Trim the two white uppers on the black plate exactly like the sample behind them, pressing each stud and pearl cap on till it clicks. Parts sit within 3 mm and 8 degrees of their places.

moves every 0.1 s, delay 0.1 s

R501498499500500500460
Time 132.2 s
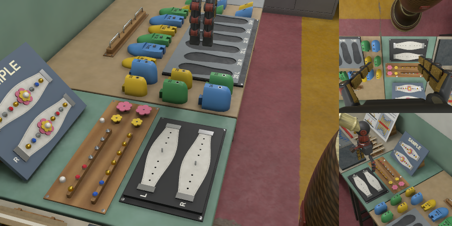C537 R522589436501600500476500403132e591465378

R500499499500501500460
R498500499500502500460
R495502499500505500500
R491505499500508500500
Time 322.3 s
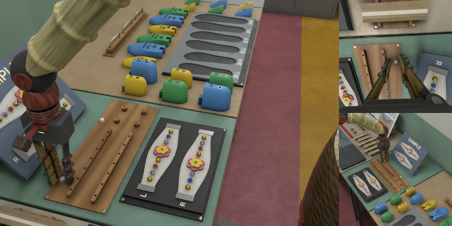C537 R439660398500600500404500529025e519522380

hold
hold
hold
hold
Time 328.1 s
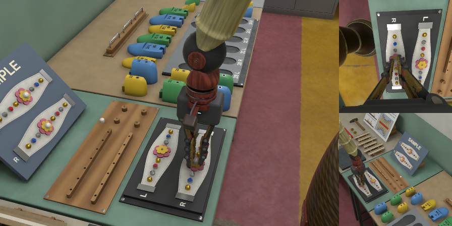C537 R517655407499600500404499529011e557491388

R501509500
R501505500
R501502500
R501500500
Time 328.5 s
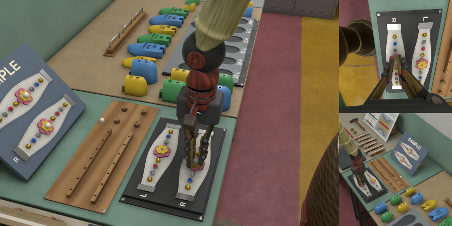C537 R517655407500600500404500529011e557490387

R501498500
hold
R501497500
hold
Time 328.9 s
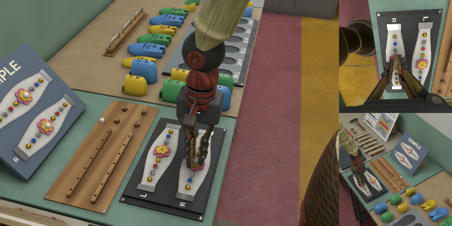C537 R517655407500600500404500529011e558490387

hold
R501497500500500500514
hold
hold
hold
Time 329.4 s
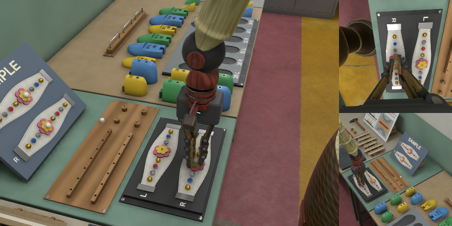C537 R517655407500600500404500528013e558490387

hold
hold
hold
hold
R501498500
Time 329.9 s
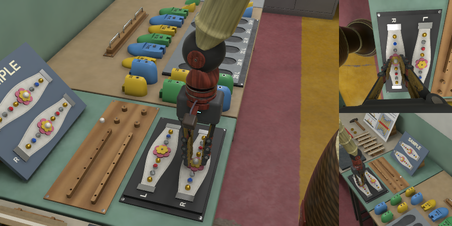C537 R517655407500600500404500529025e558490387

R501495500
R501492500
R500489501
R497489503
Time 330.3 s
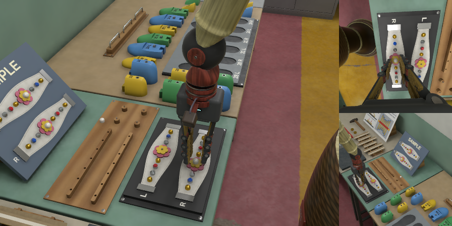C537 R517652407500600500404500529025e559488386

R491491507
R483494513
R474497519
R467498524
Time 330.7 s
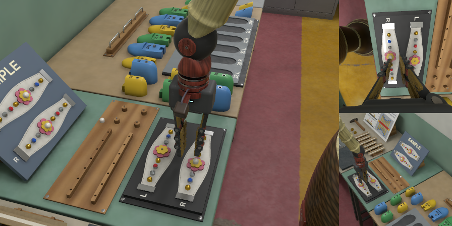C537 R512650411500600500404500529025e559488387

R462499527
R458498530
R457498531
R457497532
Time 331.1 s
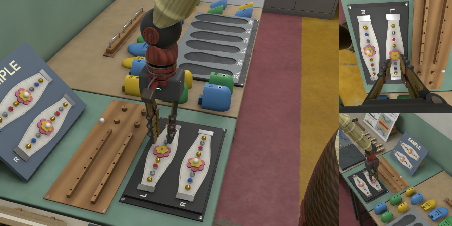C537 R495650423500600500404500528025e551494393

R457498531
R457498531
R456498531
R457498530
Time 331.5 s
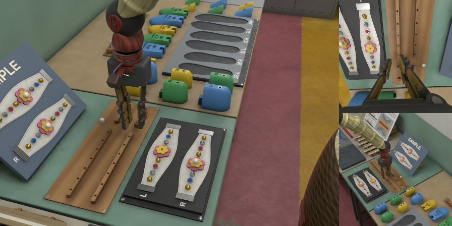C537 R474650438501600500404501529025e540505401

R459501529
R465504525
R472506520
R480506514
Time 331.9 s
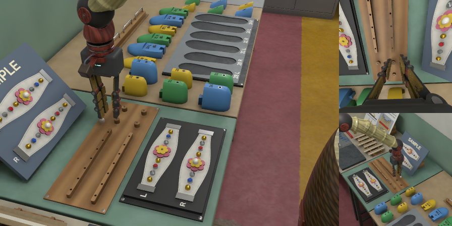C537 R460652449501600500404501529025e533514406

R487504509
R493502505
hold
hold
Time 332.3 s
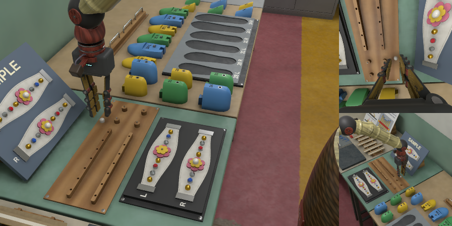C537 R455654453500600500404500529025e529521409

hold
hold
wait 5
R501498498
hold
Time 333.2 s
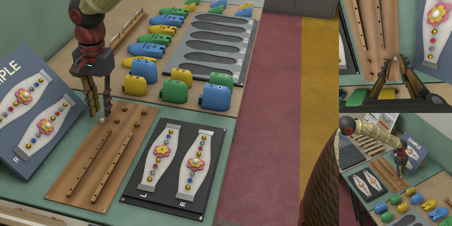C537 R455654452500600500404500529025e529521409

hold
hold
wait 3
R500503499
R500508499
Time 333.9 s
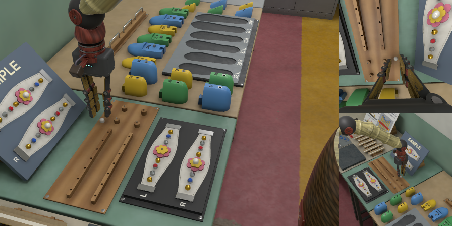C537 R455654452500600500404500529025e529521409

R501512499
R501510499
R501506499
R501502499
